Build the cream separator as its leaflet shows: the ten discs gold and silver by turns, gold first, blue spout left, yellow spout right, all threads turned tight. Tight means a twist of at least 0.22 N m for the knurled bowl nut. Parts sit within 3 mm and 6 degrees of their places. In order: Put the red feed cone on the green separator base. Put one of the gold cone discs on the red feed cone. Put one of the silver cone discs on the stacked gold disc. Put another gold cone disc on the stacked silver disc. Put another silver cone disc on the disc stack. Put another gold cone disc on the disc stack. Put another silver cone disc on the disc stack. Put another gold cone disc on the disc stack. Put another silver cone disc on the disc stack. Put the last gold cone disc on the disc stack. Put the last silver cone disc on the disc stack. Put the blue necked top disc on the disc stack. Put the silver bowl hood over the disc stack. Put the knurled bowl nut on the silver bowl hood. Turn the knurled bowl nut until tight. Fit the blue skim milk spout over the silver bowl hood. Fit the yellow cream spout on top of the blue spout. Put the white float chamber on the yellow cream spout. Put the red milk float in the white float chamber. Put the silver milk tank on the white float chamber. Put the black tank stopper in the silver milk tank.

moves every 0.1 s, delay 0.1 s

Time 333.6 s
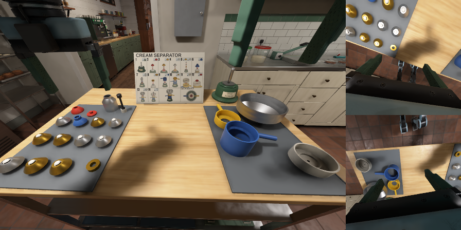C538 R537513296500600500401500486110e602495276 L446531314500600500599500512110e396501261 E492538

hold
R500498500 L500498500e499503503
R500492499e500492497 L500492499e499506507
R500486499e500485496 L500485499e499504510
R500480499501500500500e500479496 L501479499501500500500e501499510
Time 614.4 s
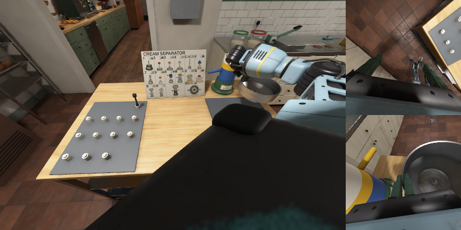C548 R611589410568567530540500409007e611548325 L358557240500600500577500564110e378524169 E460548

R493449507499495499500
R489449511499492499500
R485452514499490500500
R482458518500487500500e489496510
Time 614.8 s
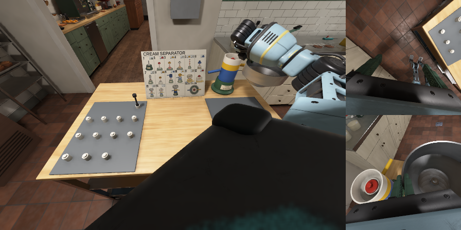C548 R608567414564567537550500413007e610546327 L358557240500600500577500564110e378524169 E460548

R479464521500484499500e488494510
R477472522500483499500
R476482522499483499500
R476489523499482499500
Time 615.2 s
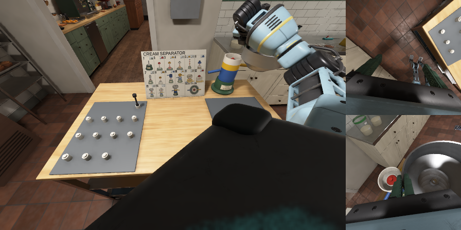C548 R598553423553567551569501428007e604545331 L358557240500600500577500564110e378524169 E460548

R476494523500482499500
R477496522500483499500
R476496521499483499500
R476496521499483500500
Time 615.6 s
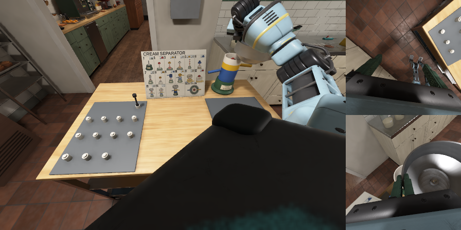C548 R588551433538567564586500448007e600545334 L358557240500600500577500564110e378524169 E460548

R475497521500482500500
R476498521500482499500
R477499520500483499500
R479502518500486499500
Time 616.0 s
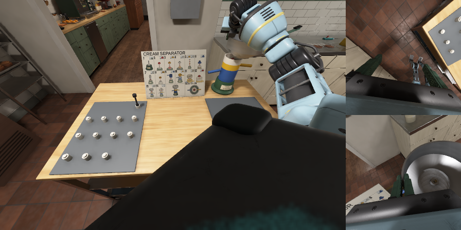C548 R578550442519567572596501473007e595545337 L358557240500600500577500564110e378524169 E460548

R483506514500489499500
R490506507500493499500
R497505501
hold
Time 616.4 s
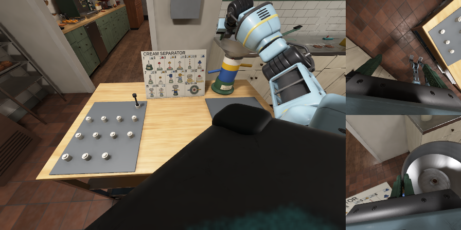C548 R572552447509567574599501488007e591545339 L358557240500600500577500564110e378524169 E460548

hold
hold
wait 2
R502504499499500497500
R503509499498500496500
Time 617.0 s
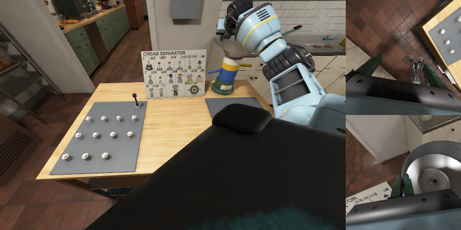C548 R572553447509567574599500487007e591545339 L358557240500600500577500564110e378524169 E460548

R502508500
R501504500
R500502500
R500501500
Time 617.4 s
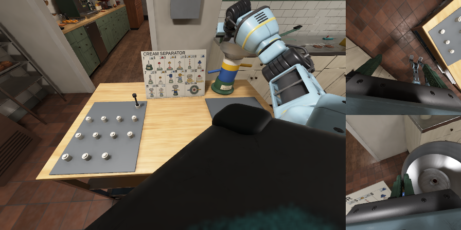C548 R572556447511568573599498487007e591546339 L358557240500600500577500564110e378524169 E460548

hold
R500500499
hold
hold
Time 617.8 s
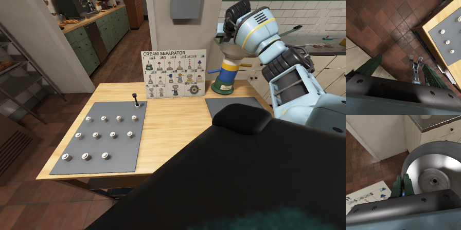C548 R572556447511568573599498487007e591546339 L358557240500600500577500564110e378524169 E460548

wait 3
R500498500
hold
hold
R500499499
hold
R500500499500500500511
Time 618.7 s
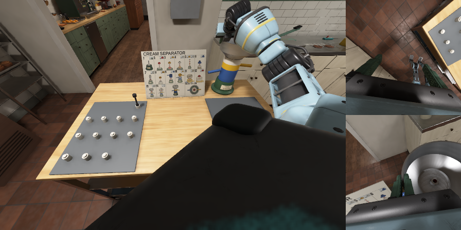C548 R572556448511568573599498487007e591546339 L358557240500600500577500564110e378524169 E460548

hold
hold
hold
hold
hold
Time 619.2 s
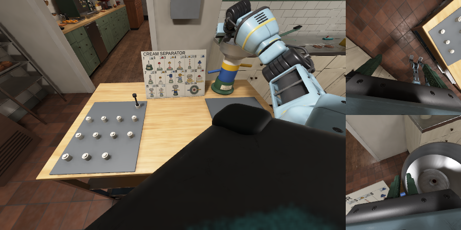C548 R572556447511568573599498487018e591546339 L358557240500600500577500564110e378524169 E460548

hold
R500486500
R499474500500500500527
R495474498
R489482495
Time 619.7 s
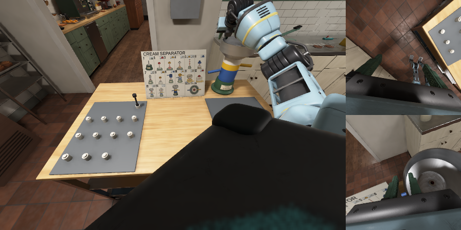C548 R572549447510568573599498488035e589544340 L358557240500600500577500564110e378524169 E460548

R473494488
R456506481501500500500e503503499
R446516476502500500500
R442521474502500500500
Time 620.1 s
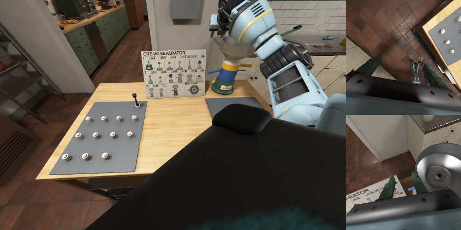C548 R555549439511566574599498487045e589544340 L358557240500600500577500564110e378524169 E460548

R441524473502500500500
R441525474
R441524474501500501500
R440523473502500501500
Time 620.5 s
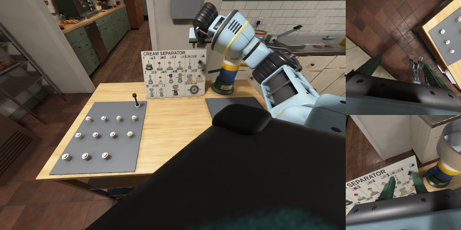C548 R530559428511565576599498487045e582549343 L358557240500600500577500564110e378524169 E460548

R441524473502499500500
R442524474
R441524474501500500500
R440523473502500500500e459510505
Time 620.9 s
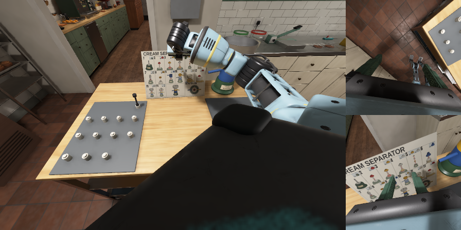C548 R507568418511563577599499487045e572553345 L358557240500600500577500564110e378524169 E460548

R441523473502500500500e459502504
R442523473502500501500e457492503
R442524473e454488500
R442522474502500500500e450488497
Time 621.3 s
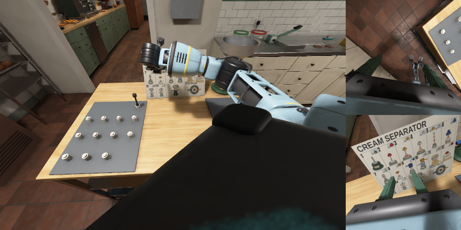C548 R482578406511561579599499487045e554555347 L358557240500600500577500564110e378524169 E460548

R441524473e446490492
R443524473501499500500e445496488
R445521475502499501500e447497484
R451525477e450505481
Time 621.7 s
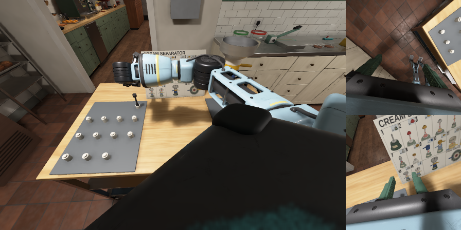C548 R456589394511559580599499487045e531551344 L358557241500600500577500564110e378524169 E460548

R464521483501500500500
R478519489
R490515495
R497508499
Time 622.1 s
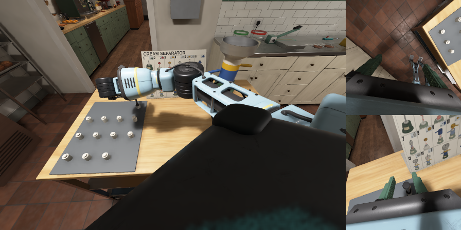C548 R443598388511557581599499487045e514554337 L358557240500600500577500564110e378524169 E460548

R500503500
R500501500
hold
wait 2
R502509500
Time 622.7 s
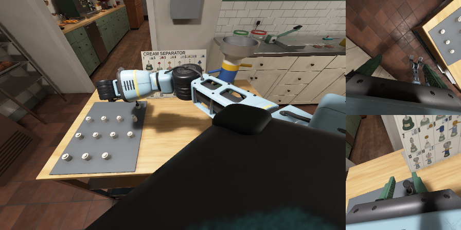C548 R442599388511557581599500487045e513555336 L358557240500600500577500564110e378524169 E460548

R503519500e501504500
R502523500e499502498
R501518500e498503498
R500512500
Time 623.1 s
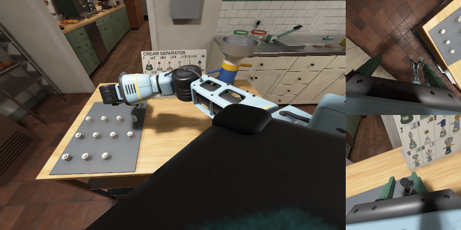C548 R443606388511557581599500487045e512557336 L358557240500600500577500564110e378524169 E460548

R500508500500500500473
R499502500
hold
hold
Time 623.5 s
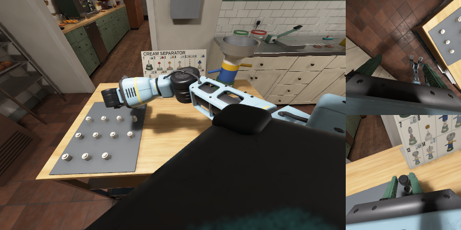C548 R443609388511557581599500487025e512558335 L358557240500600500577500564110e378524169 E460548

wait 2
R500500500500500500494
R500498500
R500486500
R502473501
R510464504
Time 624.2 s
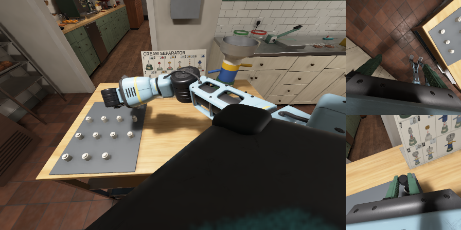C548 R443605388511557581599500487023e513555336 L358557240500600500577500564110e378524169 E460548

R521461508500501500500
R535460513500503500500
R547463517500504500500
R554466520499504500500
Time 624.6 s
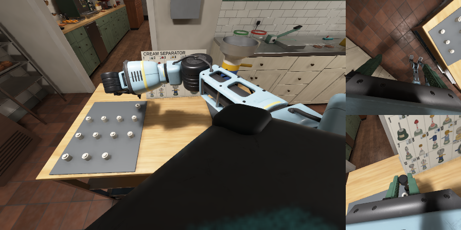C548 R452590391512557581599500486023e522548341 L358557240500600500577500564110e378524169 E460548

R556469521499504500500
R557469521500504500500e549482508
R557469520500504500500e550482504
R556469520500504500500
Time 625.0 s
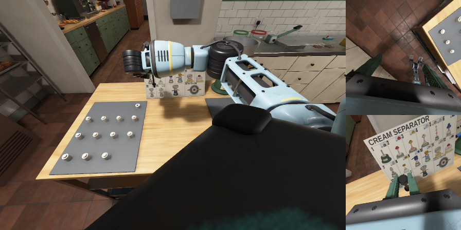C548 R476576400516557580598500480023e544540347 L358557240500600500577500564110e378524169 E460548

R556471521500504499500
R556470521500504499500
R556469520500504500500
R556469520500504500500
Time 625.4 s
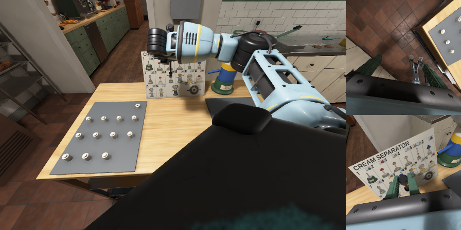C548 R503561410521557579597500474023e569535346 L358558241500600500577500564110e378524169 E460548

R556469520500504500500
R556469520500504500500e532492490
R556469520500504500500
R556470520500504500500
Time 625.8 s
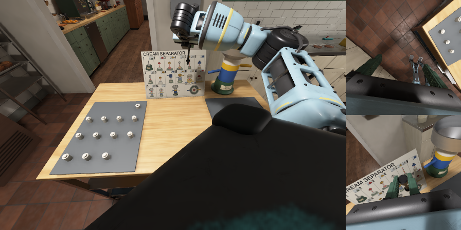C548 R528548418526558578595500469023e583532341 L358557240500600500577500564110e378524169 E460548

R557469520501504500500
R557469520501504499500
R556469520500504499500
R556469520500504500500
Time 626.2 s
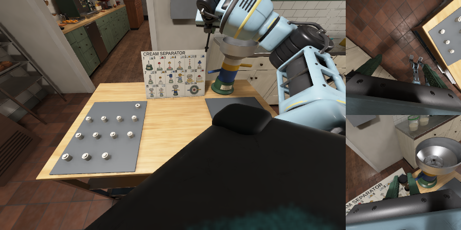C548 R549536426529557576593500464023e590532338 L358557240500600500577500564110e378524169 E460548

R556470520501504500500
R556470520501504499500e501488497
R555471520500504499500
R551480518501504500500
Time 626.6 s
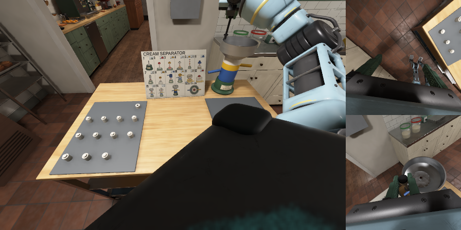C548 R577522436534558574591500458023e591527337 L358557241500600500577500564110e378524169 E460548

R545494516501503500500
R534511513501502499500
R522527508
R511540504500501499500
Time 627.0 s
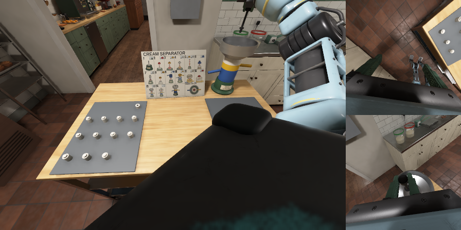C548 R593520442537558573589500455023e591527337 L358558241500600500577500564110e378524169 E460548

R504544501
R500540500
R499531500
R499519500
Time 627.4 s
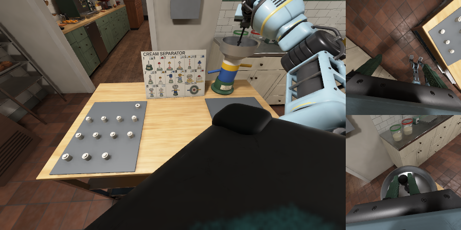C548 R596538443538557573589499454023e598535335 L358558241500600500577500564110e378524169 E460548

R500509500
R500503500
hold
hold
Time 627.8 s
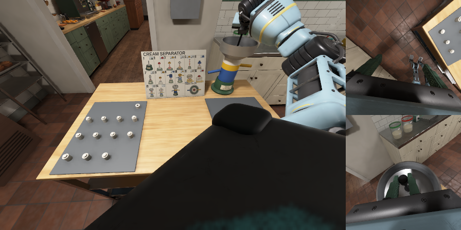C548 R596543443538557573589500454023e599537334 L358558241500600500577500564110e378524169 E460548

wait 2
R500500500
R500502501
R500504501
R500505501
R500505500
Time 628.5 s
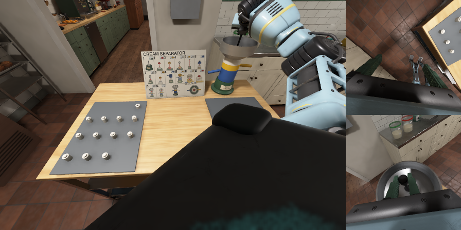C548 R596544443538557573589499454023e599537334 L358558241500600500577500564110e378524169 E460548

R500506500
R500506500
R500505500
R500505500
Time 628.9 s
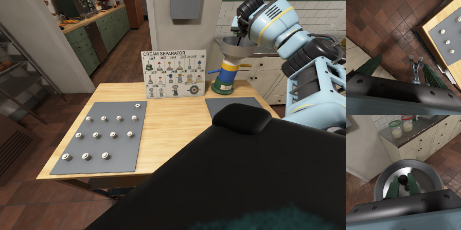C548 R596547444538557573589499454023e600538334 L358558241500600500577500564110e378524169 E460548

R500506500
R500506500
R500506500
R500506500
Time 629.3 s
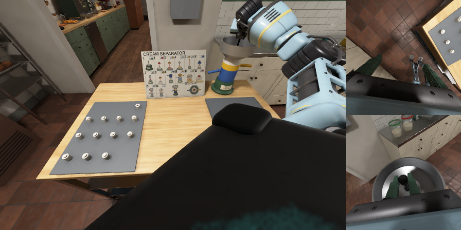C548 R596549444538557573589499454023e600539333 L358558241500600500577500564110e378524169 E460548

R500504500
hold
hold
R500500500500500500517
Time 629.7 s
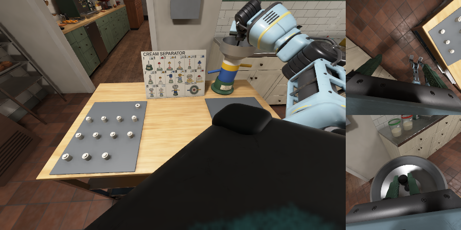C548 R596551444538557572589499454023e601539333 L358558241500600500577500564110e378524169 E460548

hold
hold
hold
hold
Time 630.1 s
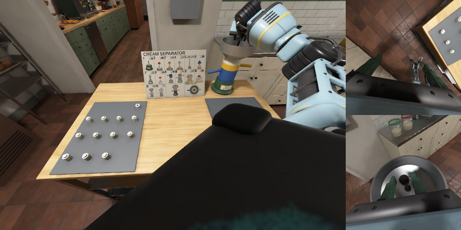C548 R596551444538557572589499454040e601539333 L358558241500600500577500564110e378524169 E460548

hold
R500489500
R500478500
R496478499
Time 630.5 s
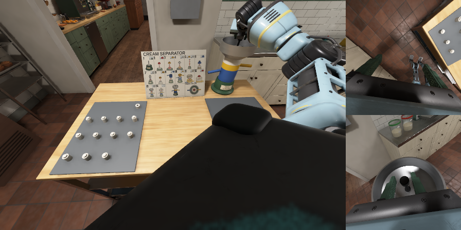C548 R596547444538557573589500454040e600539333 L358558241500600500577500564110e378524169 E460548

R490486496
R477495490e502497499
R463501484e502498499
R454506480500500501500
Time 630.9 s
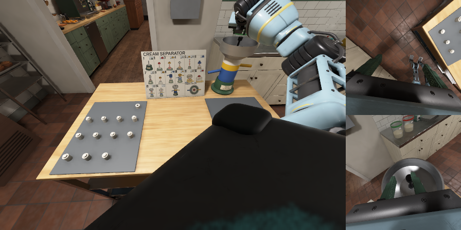C548 R589543440538557573589499454040e599537334 L358558241500600500577500564110e378524169 E460548

R451508478
R451509478500500500500
R451510478
R450510479
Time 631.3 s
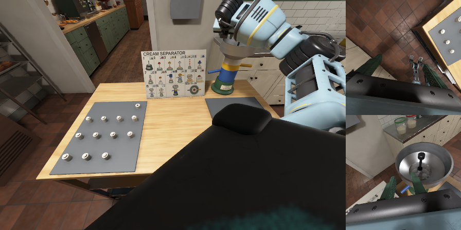C548 R568546431538557573589500454040e598537335 L358557240500600500577500564110e378524169 E460548

R450510478e483494509
R450510478
R451509478500500501500
R452509479
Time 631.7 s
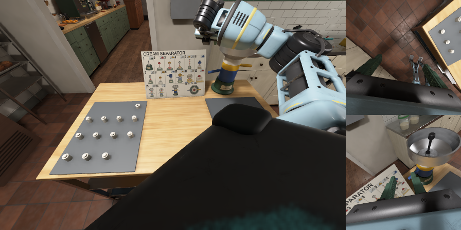C548 R547550421538557573589500454040e591535339 L358557240500600500577500564110e378524169 E460548

R454509480
R462508483
R472506487
R483503493e488495503
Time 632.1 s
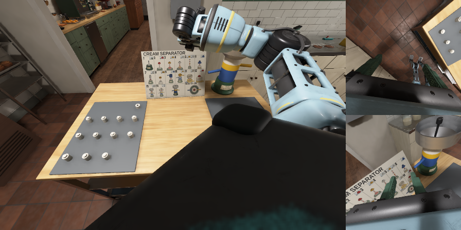C548 R529553413538557573589500454040e580534343 L358557240500600500577500564110e378524169 E460548

R492501497
R497500499
hold
hold
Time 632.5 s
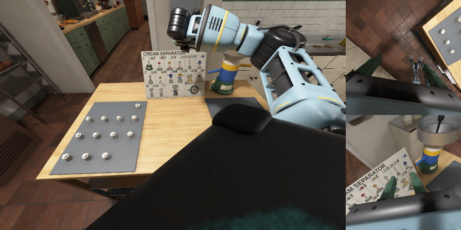C548 R525554411538557573589500454040e576533344 L358557240500600500577500564110e378524169 E460548

hold
hold
hold
hold
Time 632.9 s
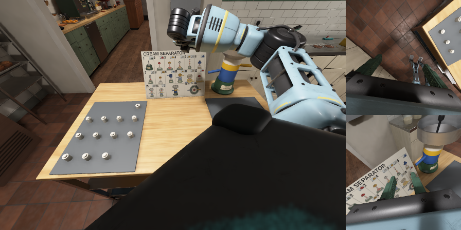C548 R525554411538557573589500454040e576533344 L358557240500600500577500564110e378524169 E460548

hold
hold
hold
hold
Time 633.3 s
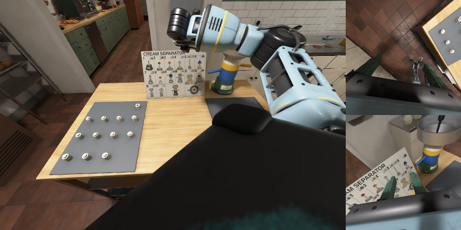C548 R525554411538557573589500454040e576533344 L358557240500600500577500564110e378524169 E460548

done
